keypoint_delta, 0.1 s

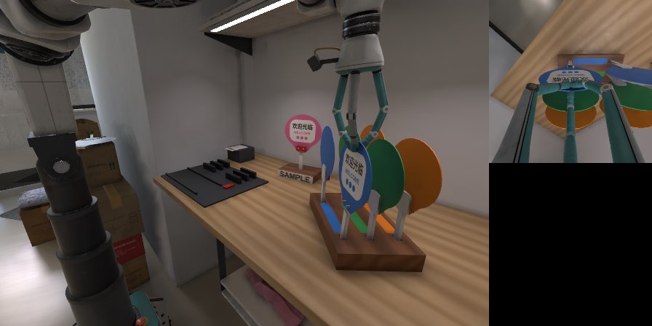R 226 121 457, 7 100 0, 57 -4 82, 0, tips 0 -4 199, 4 3 199, -6 4 199. Base. Camera 1209, -1 31 95, 100 4 0

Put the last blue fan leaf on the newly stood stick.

Rt500503498i496498498m505497498
